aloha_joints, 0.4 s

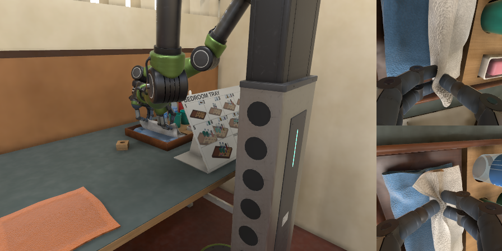R joints -15 26 57 18 -79 102, 599 -100 82, 0 -38 -93, 0 -93 38, 1, tips 0 -7 141, 12 10 145, -12 11 145. L joints -26 2 81 63 -64 96, 431 -101 82, 0 -38 -92, 0 -92 38, 0, tips 0 8 142, 12 -8 144, -12 -8 145. Torso joints 773. Base. Camera -375 678 448, 63 -71 -31, -75 -66 0
[-0.456, 0.039, 1.408, 1.095, -1.109, 1.667, 0.00, 0.000, 0.008, 0.142, 0.012, -0.008, 0.144, -0.012, -0.008, 0.145, -0.265, 0.461, 0.988, 0.306, -1.377, 1.784, 0.01, 0.000, -0.007, 0.141, 0.012, 0.010, 0.145, -0.012, 0.011, 0.145, 0.773, 0.000, 0.000, 0.000]

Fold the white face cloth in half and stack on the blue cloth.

[-0.440, 0.036, 1.400, 1.013, -1.131, 1.689, 0.00, 0.000, -0.007, 0.134, 0.012, 0.004, 0.139, -0.012, 0.004, 0.139, -0.267, 0.479, 0.910, 0.392, -1.305, 1.746, 0.00, 0.000, 0.006, 0.135, 0.012, -0.003, 0.139, -0.012, -0.002, 0.139, 0.773, 0.000, 0.000, 0.000]
